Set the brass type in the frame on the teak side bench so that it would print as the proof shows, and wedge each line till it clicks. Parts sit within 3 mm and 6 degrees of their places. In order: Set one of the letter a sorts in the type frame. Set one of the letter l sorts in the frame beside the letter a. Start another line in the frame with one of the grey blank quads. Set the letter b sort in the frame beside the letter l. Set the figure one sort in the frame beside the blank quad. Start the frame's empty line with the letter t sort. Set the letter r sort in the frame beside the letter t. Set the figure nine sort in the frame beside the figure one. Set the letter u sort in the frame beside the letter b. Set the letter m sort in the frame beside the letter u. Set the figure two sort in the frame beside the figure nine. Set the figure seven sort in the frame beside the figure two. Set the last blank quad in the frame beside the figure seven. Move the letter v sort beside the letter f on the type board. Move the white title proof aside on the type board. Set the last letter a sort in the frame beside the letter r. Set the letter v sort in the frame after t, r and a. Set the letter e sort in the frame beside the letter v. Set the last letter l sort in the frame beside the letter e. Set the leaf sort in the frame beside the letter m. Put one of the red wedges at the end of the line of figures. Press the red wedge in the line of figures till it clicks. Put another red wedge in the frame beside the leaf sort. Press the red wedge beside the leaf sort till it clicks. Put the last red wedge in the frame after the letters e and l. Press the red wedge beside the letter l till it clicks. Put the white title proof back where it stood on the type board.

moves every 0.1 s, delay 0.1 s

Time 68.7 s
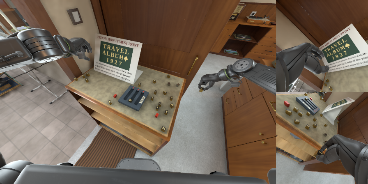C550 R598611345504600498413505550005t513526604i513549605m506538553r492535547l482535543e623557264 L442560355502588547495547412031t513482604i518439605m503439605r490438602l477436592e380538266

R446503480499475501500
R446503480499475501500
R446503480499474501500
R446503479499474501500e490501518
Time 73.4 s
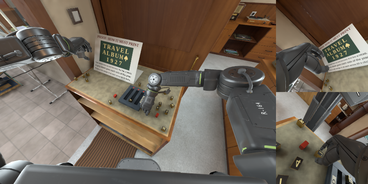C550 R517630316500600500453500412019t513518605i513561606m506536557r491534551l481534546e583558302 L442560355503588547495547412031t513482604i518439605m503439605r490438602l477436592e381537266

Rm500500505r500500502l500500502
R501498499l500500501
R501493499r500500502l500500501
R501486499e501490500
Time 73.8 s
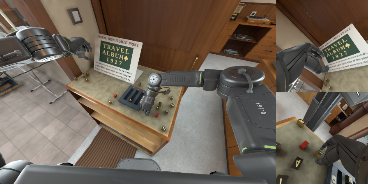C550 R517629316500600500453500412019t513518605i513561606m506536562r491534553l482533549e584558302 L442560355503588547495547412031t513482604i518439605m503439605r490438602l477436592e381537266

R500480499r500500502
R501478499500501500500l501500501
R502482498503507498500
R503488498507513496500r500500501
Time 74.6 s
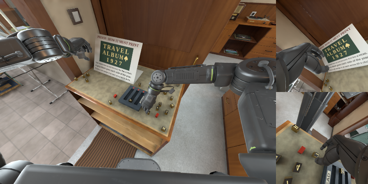C550 R518622315509599513435516425019t513518605i513562606m506536562r491534555l482533550e589548299 L442560355503588547495547412031t513482604i518439605m503439605r490438602l477436592e380538266

R503499497513522498500
R502499497511522499500
R502499497510523502500
R501499498508523503500
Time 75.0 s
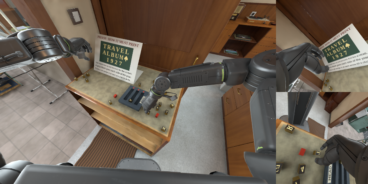C550 R519622315516596524420526446019t513518605i513562606m506536562r491534555l482533550e591541296 L442560355503588547495547412031t513482604i518439605m503439605r490438602l477436592e380538266

R501499498506524505500e508485492
R500499498503524507500e509495493
R500499499501524508500e514503492
R499499499499524509500
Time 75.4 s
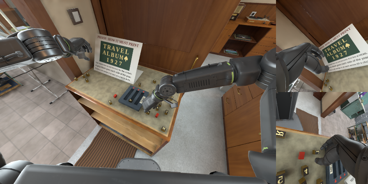C550 R519622315516596524407523471019t513518605i513562606m506536562r491534555l482533550e595538294 L442560355503588547495547412031t513482604i518439605m503439605r490438602l477436592e381538266

R500499500498524510500
R499499499497523510500
R499499500495523510500
R499499500494523509500
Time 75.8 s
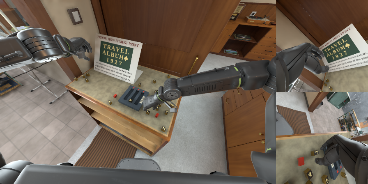C550 R518622315511598518401512496019t513518605i513562606m506536562r491534555l482533550e599540292 L442560355503588547495547412031t513482604i518439605m503439605r490438602l477436592e380537266

R499499500493523509500
R498500501493523509500
R498500501493523508500
R498501500493524507500
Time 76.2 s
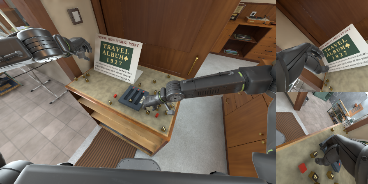C550 R517622316505600507402503521019t513518605i513562606m506536562r491534555l482533550e602544290 L442560355503588547495547412031t513482604i518439605m503439605r490438602l477436592e380537266

R499502500494524506500
R499503500495523505500
R500503500497517503500
R500502500499510502500
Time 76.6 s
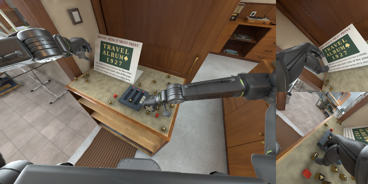C550 R517623316501600500411500545019t513518605i513562606m506536562r491534555l482533550e605550289 L442560355503588547495547412031t513482604i518439605m503439605r490438602l477436592e380537266

hold
hold
hold
hold
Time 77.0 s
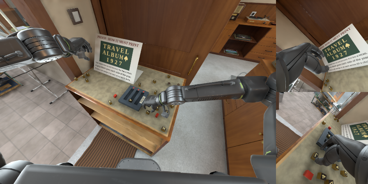C550 R517623316500600501412500548019t513518605i513562606m506536562r491534555l482533550e605551288 L442560355503588547495547412031t513482604i518439605m503439605r490438602l477436592e380537266

R500508499
R500516499
R500520499499500500500
R501518499
hold
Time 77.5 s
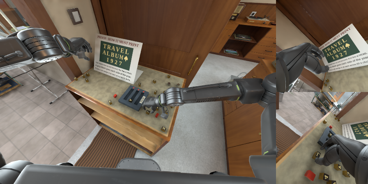C550 R517628316500600500412500548019t513518605i513562606m506536562r491534555l482533550e604555289 L442560355503588547495547412031t513482604i518439605m503439605r490438602l477436592e380537266

R501506499
hold
R500500499t500501500i500498500
Rt500506499i500494499
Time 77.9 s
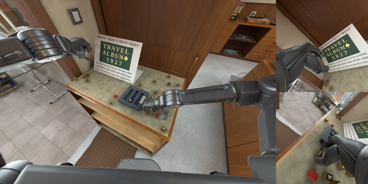C550 R517630316500600500412500548019t513518605i513561606m506536562r491534555l482533550e604556289 L442560355503588547495547412031t513482604i518439605m503439605r490438602l477436592e380537266

Rt500503500i500497500
Rt500505500i500495500
Rt500503500i500496500
Rt500504500i500495500
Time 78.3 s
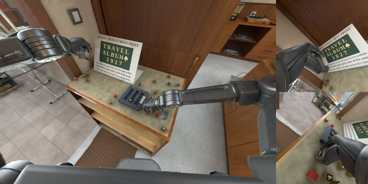C550 R517630316500600500412500548012t513522605i513557606m506536562r491534555l482533550e604556289 L442560355503588547495547412031t513482604i518439605m503439605r490438602l477436592e380537266

Rt500499500i500495500
Rt500504499i500496499
Rt500510497i501491497m500500498r500500498l500500498
Rt501516495i502487495m500500497
R501499499i502487495r500500498
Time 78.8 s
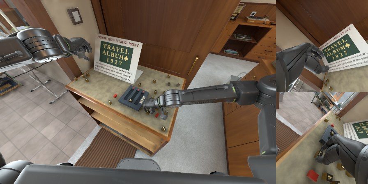C550 R517630316500600500412500548009t513523604i513553605m506536561r491534554l482533549e604556289 L442560355503588547495547412031t513482604i518439605m503439605r490438602l477436592e380537266

R501494499t502515495i503486495m500500497r500500498l501500498e498492501
R500487499t501515496m500500497r500500498
R500479499r500500498l501500498
R499472500i501485495m500500497r500500498l500500498
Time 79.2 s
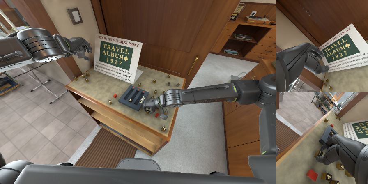C550 R517628316500600500412500548008t512524604i514554605m506537557r491534552l482533547e604552289 L442560355503588547495547412031t513482604i518439605m503439605r490438602l477436592e380537266

R493467509501500500500
R485466519502499499500t502514496m500500498r500500498l500500498
R473472530
R464480536502499499500m500501498r500501498l500501498
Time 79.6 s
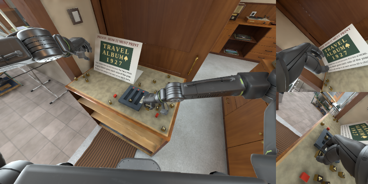C550 R514618320500600501412500548008t512524604i513553605m506537554r492534550l482533545e600545291 L442560355502588547495547412031t513482604i518439605m503439605r490438602l477436592e380537266

R457489538501499500500e453491528
R456496536
R459502531500500501500
R465506526r500501499l500501499
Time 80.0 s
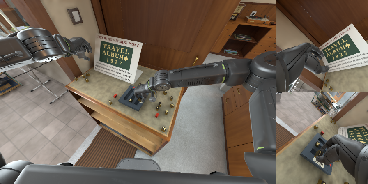C550 R501615332501600501411500546009t512524604i513553605m506538553r492535548l482534543e586544300 L442560355503588547495547412031t513482604i518439605m503439605r490438602l477436592e381537266

R474511519499501501500
R482513513
R490511507
hold
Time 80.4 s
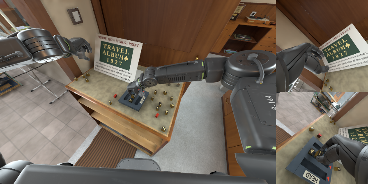C550 R492618338501600499412501547009t512524604i513553605m506538553r492535547l481535542e578547303 L442560355503588547495547412031t513482604i518439605m503439605r490438602l477436592e381538265

hold
hold
hold
R499507499498500495500
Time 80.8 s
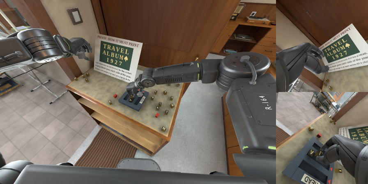C550 R492619339500600500412500547009t512524604i513553605m506538553r492535547l481535542e577548304 L442560355503588547495547412031t513482604i518439605m503439605r490438602l477436592e381538266

R498514500495501491500
R498515500495501491500
R499512499
R500506499500500500500
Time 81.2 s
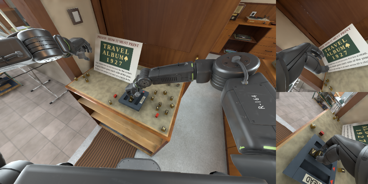C550 R491624339509599495413510548009t512524604i513553605m506538553r492535547l481535542e573549305 L442560355503588547495547412031t513482604i518439605m503439605r490438602l477436592e381538265

R500504499502500503500
R502504499504500507500
R503505497505500508500e512505497
R502506495504500507500e508503498
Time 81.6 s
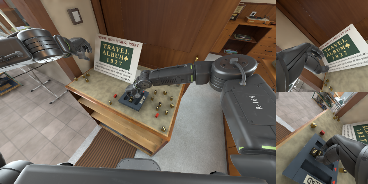C550 R491625339503600498412504548009t512524604i513553605m506538553r492535547l481535542e574551305 L442560355503588547495547412031t513482604i518439605m503439605r490438602l477436592e380538266

R500505494e504502499
R499503495
hold
hold
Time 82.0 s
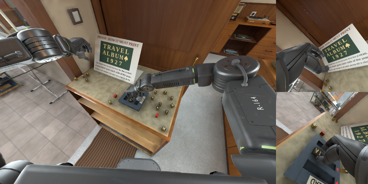C550 R491627338500600500412500548009t512524604i513553605m506538553r492535547l481535542e576551304 L442560355503588547495547412031t513482604i518439605m503439605r490438602l477436592e381538265

hold
Rt502512497i502490497
Rt501504499i501496499
Rt500499500i500501500
Rt500499500i500501500
Rt500498500i500502500
Rt500498500i500502500
Rt500497500i500503500
hold
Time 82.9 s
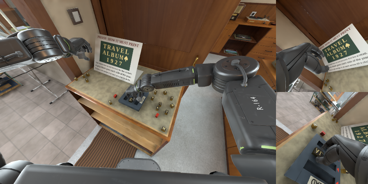C550 R491627338500600500412500548015t512520604i513557605m506538553r492535547l481535542e576551305 L442560355503588547495547412031t513482604i518439605m503439605r490438602l477436592e381538266

hold
Ri499502500
R501498499
R501493499i500501500
R501485499t500501500m500500501r500500501l500499501
R501474498m500499505r500498503
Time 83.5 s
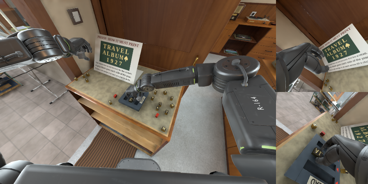C550 R491625338500600500412500548017t512519604i512559605m506538553r492535547l481535543e576551304 L442560355503588547495547412031t513482604i518439605m503439605r490438602l477436592e381538265

R504466500500501500500t500499500i500502500r500499505l501498504
R515469506500507500500m499500505r500499503
R530476515499514500500m499500505r500500502l501499505
R544487522499520500500t501499500r500500502e525490489
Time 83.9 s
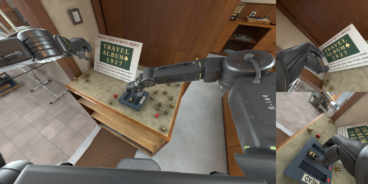C550 R494616340500600500415500553018t512518604i513561605m505537559r492534551l482533547e580545303 L442560355503588547495547412031t513482604i518439605m503439605r490438602l477436592e381538266

R554495527499522500500m500500502l500500503e529494487
R559501529499523499500m500500502r500500502e528497487
R560504529500523499500r500500502e527501487
R559505528500524499500e524504488
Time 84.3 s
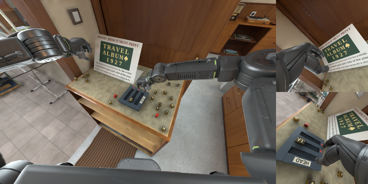C550 R512615349500600499431501573018t513518604i513561605m505536562r492534554l482533550e589544298 L442560355503588547495547412031t513482604i518439605m503439605r490438602l477436592e380538266

R559507528500524499500e522504488
R559507529500524499500r500500501
R558507529500523500500
R558507530501523500500
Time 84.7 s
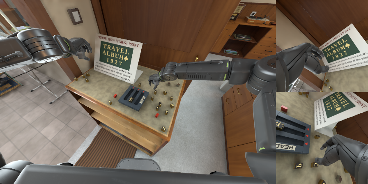C550 R530617359500600498453502588018t513518604i513561605m505536562r492534555l482533550e596545294 L442560355503588547495547412031t513482604i518439605m503439605r490438602l477436592e380538266

R558507530501523500500
R558506531501523499500e507506496
R556506531501523499500e504507498
R549506529502520500500e499506502
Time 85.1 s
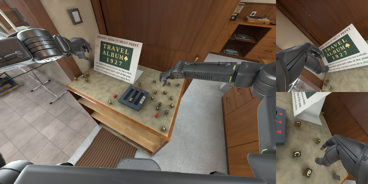C550 R549620369500600499476501597018t513518604i513561605m505536562r492534555l482533550e600548292 L442560355503588547495547412031t513482604i518439605m503439605r490438602l477436592e380538266

R542507526502518500500
R533509520502516500500
R525511515501514500500
R515509509501510499500
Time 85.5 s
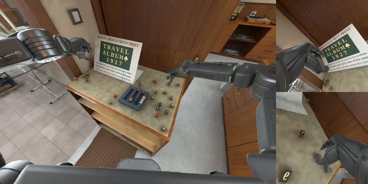C550 R561623376499600500495500600018t513518604i513561605m505536562r492534555l482533550e599550293 L442560355503588547495547412031t513482604i518439605m503439605r490438602l477436592e380538265

hold
hold
hold
R500499499500500500500
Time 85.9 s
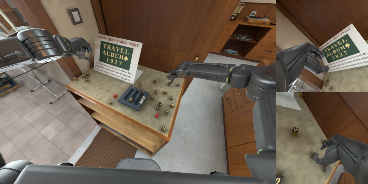C550 R563624378500600501500499600018t513518604i513561605m505536562r492534555l482533550e598551293 L442560355503588547495547412031t513482604i518439605m503439605r490438602l477436592e380538265

hold
hold
hold
R501508498
R501516498
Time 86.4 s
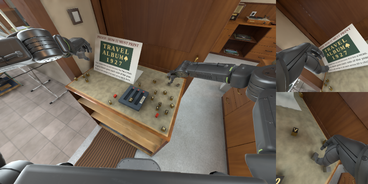C550 R563624378500600500500500600018t513518604i513561605m505536562r492534555l482533550e598551294 L442560355503588547495547412031t513482604i518439605m503439605r490438602l477436592e380538265

R501520498
R500517499
R500511499
hold
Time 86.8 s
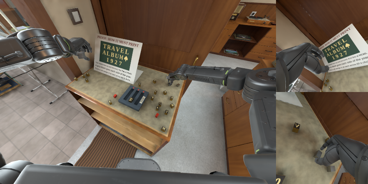C550 R563630378500600500500500600018t513518604i513561605m505536562r492534555l482533550e597555294 L442560355503588547495547412031t513482604i518439605m503439605r490438602l477436592e380538265

hold
Rt500501500i500498500
Rt500505499i500496499
Rt500502500i500498500
Rt500504500i500496500
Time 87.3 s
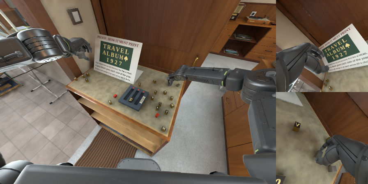C550 R563631378500600500500500600014t513521604i513559605m505536562r492534555l482533550e597555294 L442560355503588547495547412031t513482604i518439605m503439605r490438602l477436592e380538265

hold
Rt500503500i500496500
Rt500504500i500496500
Ri500496500
Rt499500500i500499500
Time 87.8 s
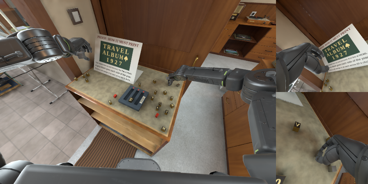C550 R563631378500600500500500600010t513523605i513555605m505536562r492534555l482533550e597555294 L442560355503588547495547412031t513482604i518439605m503439605r490438602l477436592e380538266

Rt500505498i501494498m500500499r500500499
Rt501511497i502489497m500500497r500500497l500500498
Rt501515495i502486495l501500498
R500498499m500500497
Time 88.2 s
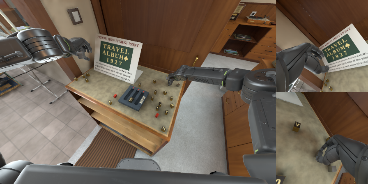C550 R563631378500600500500500600009t513524604i513554605m505536560r492534553l482533548e597555294 L442560355503588547495547412031t513482604i518439605m503439605r490438602l477436592e380538265

R500493498t501515496m500500497r500500498l501500498
R500487498i502487496r500500498
R501479499t502514496m500500497r500500498l500500498
R498473498500499500500r500500498l500500498e501485499
